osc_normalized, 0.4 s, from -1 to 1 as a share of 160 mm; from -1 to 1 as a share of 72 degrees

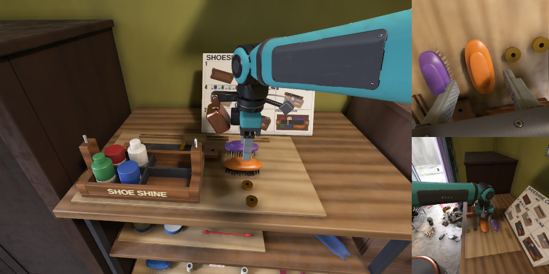R 569 447 898, 0 0 -100, -95 -30 0, 66. Camera 98 366 1245, 77 32 -55, 38 -92 -1

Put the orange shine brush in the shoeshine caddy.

[-0.002, 0.002, -0.053, 0.000, 0.000, 0.000, -0.19]
